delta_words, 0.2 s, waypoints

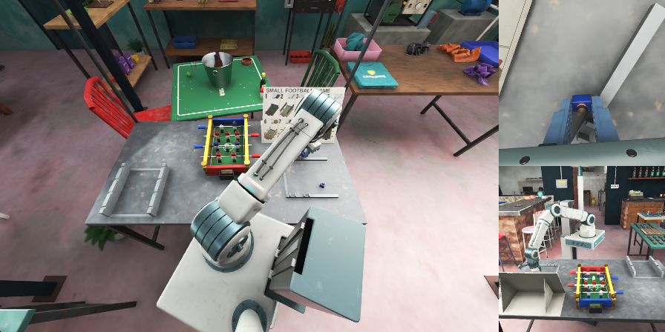R 299 783 609, 0 100 0, 53 0 -85, 22. Base. Head -67 56. Camera 811, 0 83 56, 100 0 0

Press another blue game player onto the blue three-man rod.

R left 3 up 26 tipaway 0 close 11 B500500500 E500500
